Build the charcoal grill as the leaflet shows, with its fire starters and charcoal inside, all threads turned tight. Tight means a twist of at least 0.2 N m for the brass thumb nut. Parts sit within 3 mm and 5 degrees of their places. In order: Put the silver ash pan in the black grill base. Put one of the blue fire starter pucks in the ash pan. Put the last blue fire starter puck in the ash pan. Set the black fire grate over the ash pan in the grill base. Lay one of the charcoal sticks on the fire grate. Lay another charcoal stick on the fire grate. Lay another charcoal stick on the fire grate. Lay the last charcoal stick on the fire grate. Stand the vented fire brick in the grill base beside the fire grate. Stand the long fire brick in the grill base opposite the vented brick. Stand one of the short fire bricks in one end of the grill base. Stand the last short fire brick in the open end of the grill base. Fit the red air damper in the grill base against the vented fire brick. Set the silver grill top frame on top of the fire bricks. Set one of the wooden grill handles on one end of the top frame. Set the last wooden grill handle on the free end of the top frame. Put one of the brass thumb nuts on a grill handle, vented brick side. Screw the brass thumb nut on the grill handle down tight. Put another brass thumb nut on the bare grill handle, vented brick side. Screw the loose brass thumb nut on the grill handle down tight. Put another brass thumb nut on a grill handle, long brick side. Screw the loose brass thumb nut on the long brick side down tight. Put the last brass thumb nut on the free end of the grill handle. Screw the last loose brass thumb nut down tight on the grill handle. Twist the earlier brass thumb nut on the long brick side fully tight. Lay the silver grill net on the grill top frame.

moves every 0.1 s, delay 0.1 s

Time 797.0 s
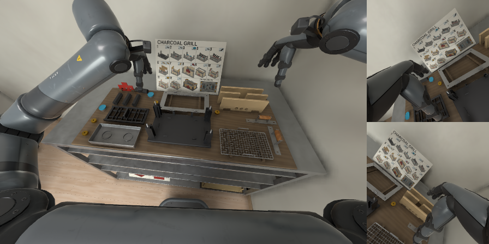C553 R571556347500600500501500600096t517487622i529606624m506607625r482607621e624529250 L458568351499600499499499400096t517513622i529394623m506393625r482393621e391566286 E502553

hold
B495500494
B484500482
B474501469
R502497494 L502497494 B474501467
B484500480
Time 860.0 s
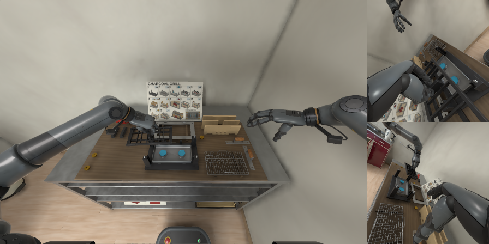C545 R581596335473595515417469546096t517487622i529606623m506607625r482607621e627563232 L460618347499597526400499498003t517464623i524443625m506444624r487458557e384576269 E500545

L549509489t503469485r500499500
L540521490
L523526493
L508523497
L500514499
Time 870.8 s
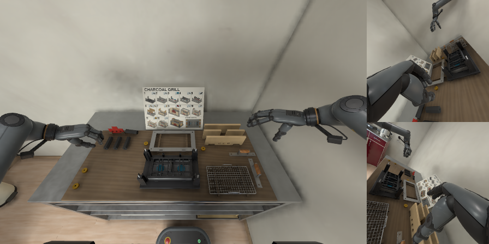C546 R581597334473595514417470547096t517487622i529606623m506607625r482607621e627563228 L398616326527595513414530458020t517472624i525435625m506435624r487459567e382590225 E500545

hold
hold
hold
hold
hold
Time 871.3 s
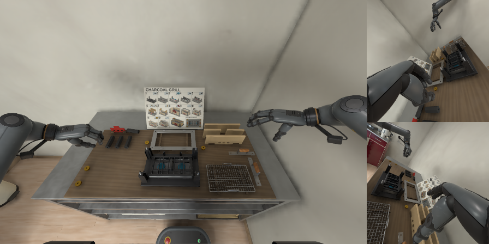C545 R581597335473595514417469547096t517487622i529606623m506607625r482607621e627563230 L398616327527595513414530459020t517472624i525435625m506435624r487459567e381590228 E500545

hold
hold
L501490503499496501500 B500500500
L501482509497491502500t500502500i500497500m500497500
L502487516496487503500t500508500i501492500m500492500
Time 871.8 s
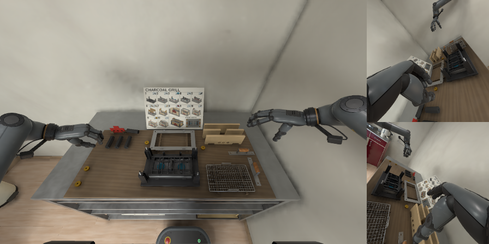C545 R581596335473595515417469546096t517487622i529606623m506607625r482607621e627563232 L398612328526596514416529455020t517472624i525435625m506435624r487459567e381589229 E500545

L504499524496484503500t500511500i501489500m500489500
L505513533496483503500
L506525539496484503500
L506531542496484503500
L506532543497484504500
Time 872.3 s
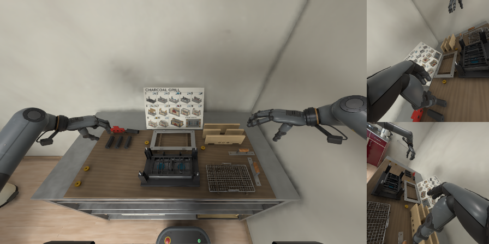C545 R581596335473595515417469546096t517487622i529606623m506607625r482607621e627563232 L400618344517598511431520431042t517482624i526424625m506424624r487459567e380589239 E500545

L506531542497484504500
L507531541497484504500
L507531541497484504500
L507531542496484503500
L506531543496484503500
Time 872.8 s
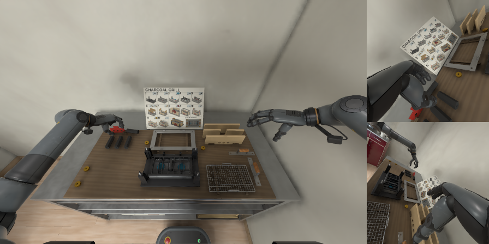C545 R581596335473595515417469546096t517487622i529606623m506607625r482607621e627563232 L402634366508599507453510412042t517483624i526424625m506424624r487459567e387593256 E500545

L506532543497484504500
L507532542497484505500
L507531538497484504500
L505528527497487503500
L503524515498490503500
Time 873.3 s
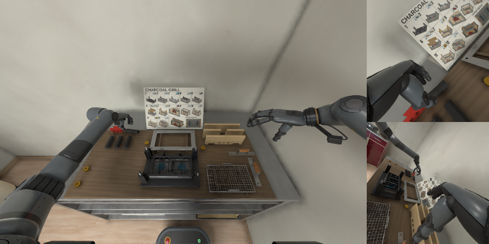C545 R581596335473595515417469546096t517487622i529606623m506607625r482607621e627563232 L404651387502600501480501402042t517483624i526424625m506424624r487459567e402596276 E500545

L501515506
hold
hold
hold
hold
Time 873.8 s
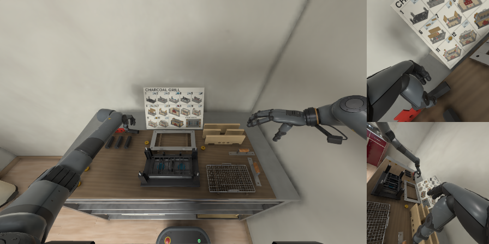C545 R581596335473595515417469546096t517487622i529606623m506607625r482607621e627563232 L405656390499600500486500401042t517483624i526424625m506424624r487459567e405597278 E500545

hold
L499501500
hold
hold
hold
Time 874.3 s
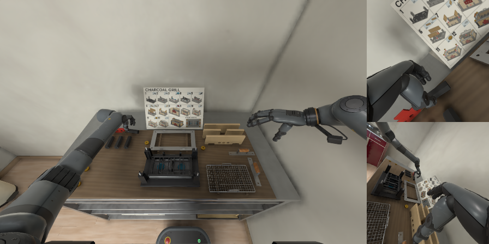C545 R581596335473595515417469546096t517487622i529606623m506607625r482607621e627563232 L404656389499600500486500401042t517483624i526424625m506424624r487459567e405597278 E500545

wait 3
L500508500
L500516500499500500500
L500520500
L501518501
L501514500
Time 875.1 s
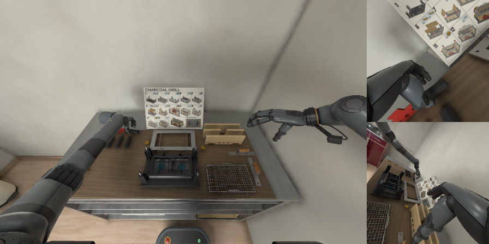C545 R581596335473595515417469546096t517487622i529606623m506607625r482607621e627563232 L404663389499600499486499401042t517483624i526424625m506424624r487459567e408598280 E500545

L500508500
hold
L500501500
Lt500495500i500503500m500503500
Lt500493500i500505500m500505500
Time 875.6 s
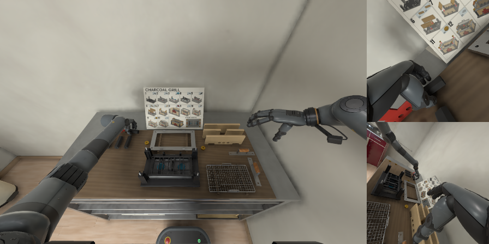C545 R581596335473595515417469546096t517487622i529606623m506607625r482607621e627563232 L404666390499600499486499401042t517482624i526424625m506424624r487459567e409598280 E500545

hold
Lt500495500i500505500m500505500
Lt500496500i500505500m500505500
Lt500496500i500505500m500505500
Lt500500499i500501500m500501500
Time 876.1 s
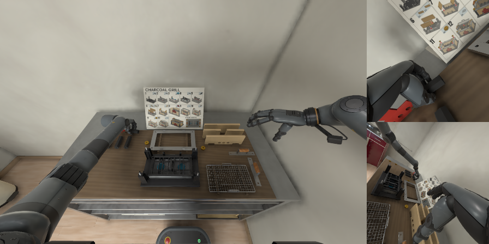C545 R581596335473595515417469546096t517487622i529606623m506607625r482607621e627563232 L404666390499600499486499401028t517475624i526431625m506431625r487459567e409598280 E500545

Lt501494498i500502499m500502499r500500499
Lt501487497i500504499m500504498r500500497
Lt501483496i499507498m500507497
Lt501485496r500500497
Li499508498r500500497
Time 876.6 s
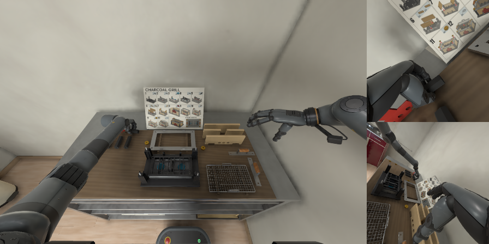C545 R581596335473595515417469546096t517487622i529606623m506607625r482607621e627563232 L404666390499600499486499401025t517473623i525432624m506432624r487459564e409598280 E500545

Lm500507498r500500497
Lr500500497
Lr500500497
hold
Lr500499498
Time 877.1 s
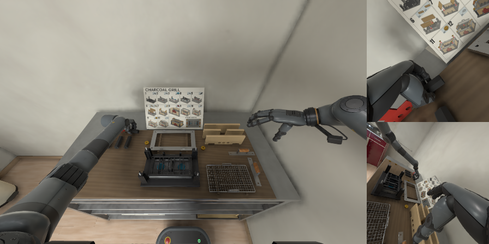C545 R581596335473595515417469546096t517487622i529606623m506607625r482607621e627563232 L404666390499600499486499401025t517473623i525432624m506432624r487459559e409598280 E500545

L500499500
hold
L500499499r500499499
L500499499
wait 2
L500488500
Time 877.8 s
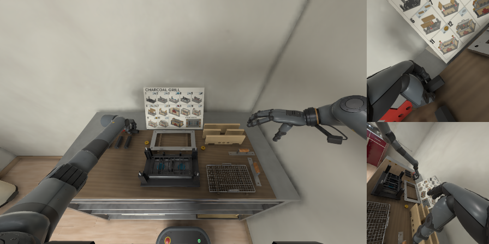C545 R581596335473595515417469546096t517487622i529606623m506607625r482607621e627563232 L404666389499600499486499401025t517473623i525432624m506432624r486458557e408598280 E500545

L500475500
L500466500
L501462498500503500500
L504460494500509500500
L508461489500515500500
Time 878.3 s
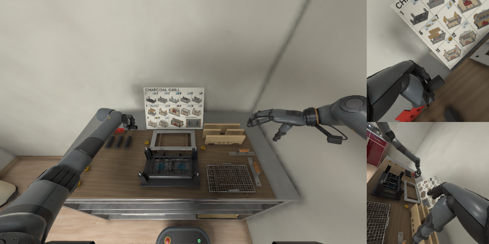C545 R581596335473595515417469546096t517487622i529606623m506607625r482607621e627563232 L405650389499600499483499401025t517473623i525432624m506432624r486458557e402595277 E500545

L516468479499518500500
L523475471499520500500
L529482464499520499500
L531485460500519499500e482498476
L532486458499519499500
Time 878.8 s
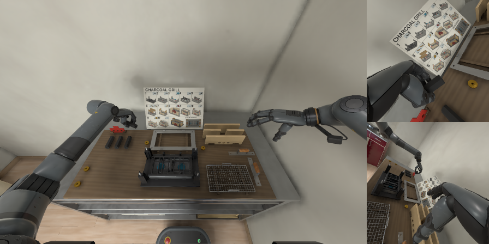C545 R581596335473595515417469546096t517487622i529606623m506607625r482607621e627563232 L416636375499600500451499413025t517473623i525432624m506432624r486458557e392593266 E500545

L532487459499520499500
L533487459499520499500
L533487459499519500500
L533487459499519500500
L533486459499520499500
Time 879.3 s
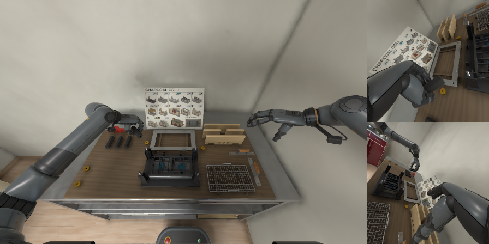C545 R581597335473595515417469546096t517487622i529606623m506607625r482607621e627564232 L434629354498600500424498435025t517473623i525432624m506432624r486458557e387592257 E500545

L532486459499520499500
L532486459499519499500
L532487459499519499500
L532488461499519499500
L528496465499520500500
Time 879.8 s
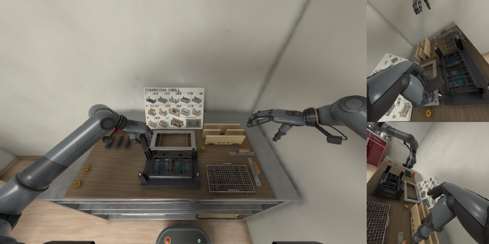C545 R581597335473595515417469546096t517487622i529606623m506607625r482607621e627564232 L451621333499600500406499466025t517473623i525432624m506432624r486458557e384591253 E500545

L523507472499519500500
L516523482499518499500
L508536490500515499500
L503546496500509500500
L501548499
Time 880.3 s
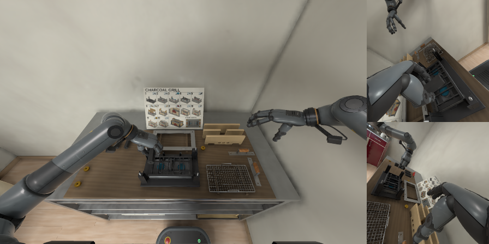C545 R581597335473595515417469546096t517487622i529606623m506607625r482607621e627563232 L460632322499600500400499496025t517473623i525432624m506432624r486458557e387595253 E500545

L500538500
L500525500
L500512500
hold
hold
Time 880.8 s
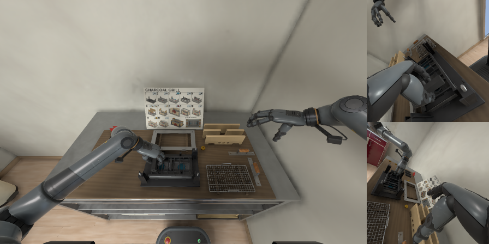C545 R581597335473595515417469546096t517487622i529606623m506607625r482607621e627564232 L461647322499600500400499497025t517473623i525432624m506432624r486458557e389598251 E500545

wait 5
L500501499
L499503498500501499500
L499505498500502499500
L499505499
L500505499
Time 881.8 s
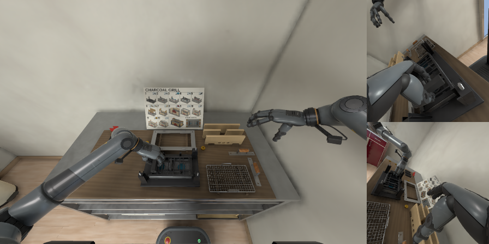C545 R581597335473595515417469546096t517487622i529606623m506607625r482607621e627564232 L460648321500600500400500499025t517473623i525432624m506432624r486458557e389598251 E500545

L500505499
L501505500
L501504500
L500504500
L499505500
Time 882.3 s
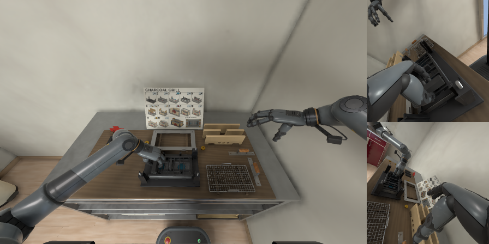C545 R581597335473595515417469546096t517487622i529606623m506607625r482607621e627564232 L461651321500600500400500499025t517473623i525432624m506432624r486458557e389599250 E500545

L499505500
L500500500
L499499500
hold
hold
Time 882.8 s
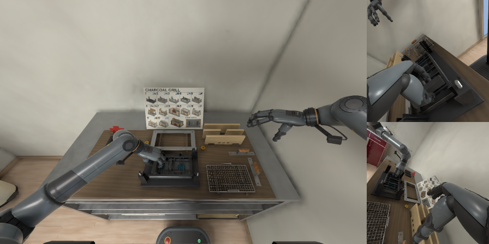C545 R581597335473595515417469546096t517487622i529606623m506607625r482607621e627564232 L461651321500600500400500499025t517473623i525432624m506432624r486458557e390599250 E500545

hold
hold
Lt502489498i500506499m500506498
Lt501496499i500502499m500502499
Lt500501500i500499500m500499500
Li500499500
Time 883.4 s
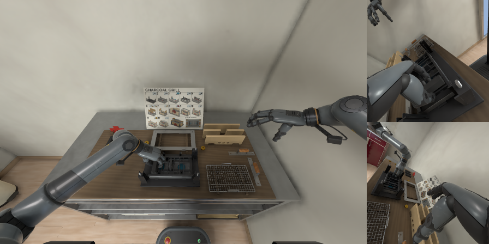C545 R581597335473595515417469546096t517487622i529606623m506607625r482607621e627563232 L460651321500600500400500499027t517474623i526431624m506431624r486458557e389599250 E500545

Lt500501500i500498500m500498500
L500500500t500502500i500498500m500497500
Lt500503500i500496500m500496500
Li500497500
Lt500503500i500499500m500499500r500501501
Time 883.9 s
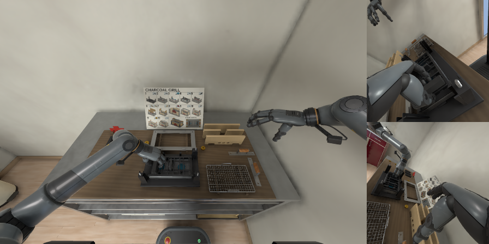C545 R581597335473595515417469546096t517487622i529606623m506607625r482607621e627564232 L460651321500600500400500499034t517477623i526427624m506427624r486458557e389599250 E500545

Li500499500r500501505
L500499500t500502500r500502506
L500491500m500499500r500501506
L500483500r500501505
L500486500
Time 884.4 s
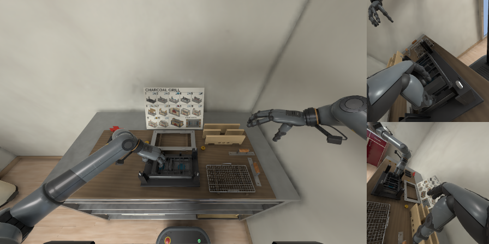C545 R581597335473595515417469546096t517487622i529606623m506607625r482607621e627564232 L460648321500600500400500499037t517480623i526426624m506426624r487460564e389598250 E500545

Lr500500502
hold
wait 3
Lt500504501i500496501m500503499
Lt500513502i501486502m500516489
Lt500524501i502476501m500529470
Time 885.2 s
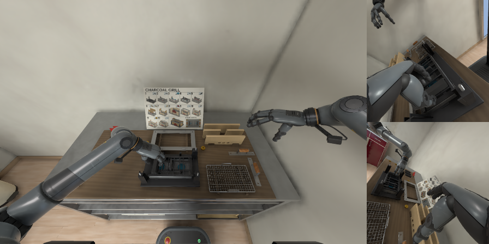C545 R581597335473595515417469546096t517487622i529606623m506607625r482607621e627564232 L460646321500600500400500499042t517484624i526421626m506431621r487460566e388597251 E500545

Lt500526499i502476499m500525460
Lt501520497i502483497m500513465
Lm500503484
Lm500502493
Lt500502499m500500496
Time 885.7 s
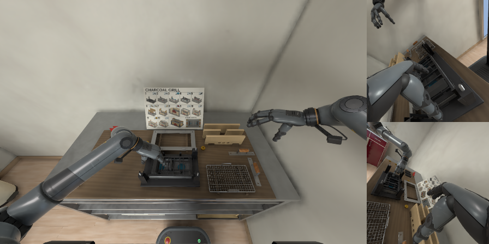C545 R581597335473595515417469546096t517487622i529606623m506607625r482607621e627564232 L460646321500600500400500499069t517512622i529395624m506456579r487460566e389598251 E500545

L500498500
L500488500
L500476500
L499468500500495500500
L497465501500490500500t500496501i500503501
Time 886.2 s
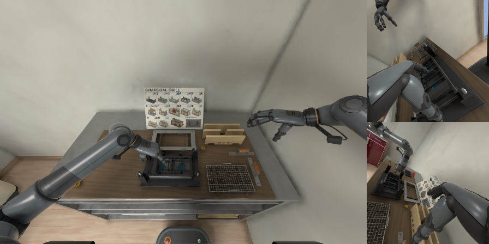C545 R581597335473595515417469546096t517487622i529606623m506607625r482607621e627563232 L460638321500600500400500496071t517513622i529395624m506456575r487460566e387595251 E500545

L493470504499486500500t500498501i500502501
L490478508499483500500
L484488513500481500500
L480496517500481499500
L475503520500481500500
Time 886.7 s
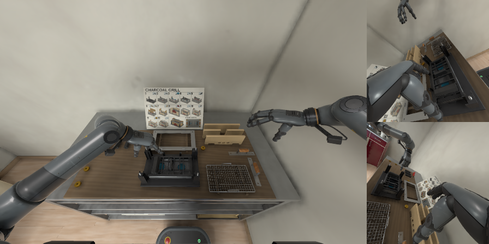C545 R581597335473595515417469546096t517487622i529606623m506607625r482607621e627564232 L453628326500600499406500466068t517511623i529397624m506456575r487460566e384592247 E500545

L473507522500482500500
L472509522500482500500
L472508523501481500500
L472508523501481501500
L472509522500482501500
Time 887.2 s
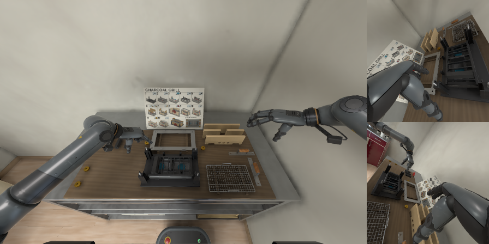C545 R581597335473595515417469546096t517487622i529606623m506607625r482607621e627564232 L438632338500600499423499436068t517511623i529397625m506456575r487460566e383593244 E500545

L472509522500482500500
L471509523501481500500
L471508523501481501500
L472508523500482501500
L473508523500482500500
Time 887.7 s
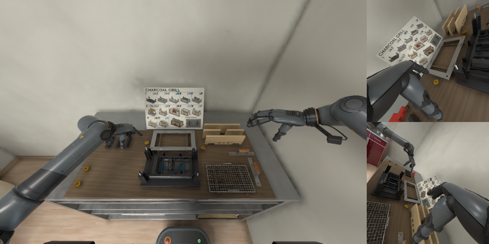C545 R581597335473595515417469546096t517487622i529606623m506607625r482607621e627564232 L423637350500600499450499414068t517511623i529397625m506456575r487460566e385595245 E500545

L472509523501481500500
L472509522501481501500
L473509522500481501500
L476512520500482500500
L480516517501482500500
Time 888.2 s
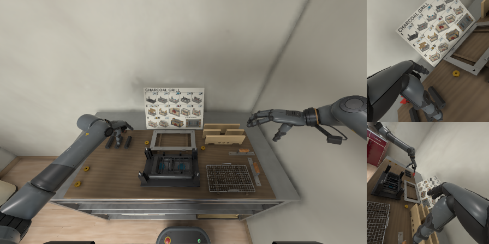C545 R581597335473595515417469546096t517487622i529606623m506607625r482607621e627564232 L408642362500600499482499402068t517511623i529397625m506456575r487460566e389599251 E500545

L485522512501482501500
L489525509500482501500
L494524505500485501500
L498520502501490501500
L500512500501495500500
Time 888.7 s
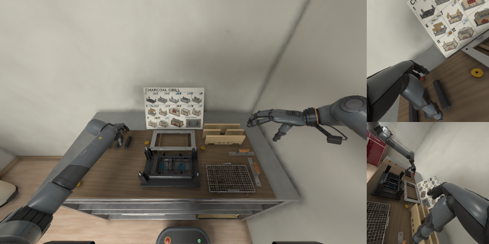C545 R581597335473595515417469546096t517487622i529606623m506607625r482607621e627563232 L402654366499600499511499401068t517511623i529397625m506456575r487460566e396605253 E500545

L500504499500498500500
L500500499
hold
hold
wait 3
L500508500
